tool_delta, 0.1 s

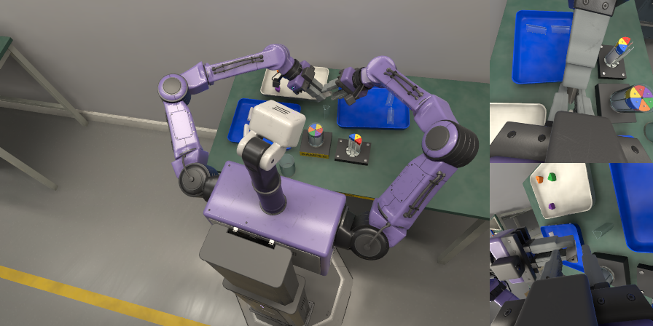R 90 1106 798, -65 71 27, 65 71 -26, 34. L 61 1130 809, 66 71 -27, -38 0 -93, 15. Base. Camera 1257, -16 88 45, 98 17 0

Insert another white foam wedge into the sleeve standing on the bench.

R500501499500500500478 L500500500500500500497 B500500500
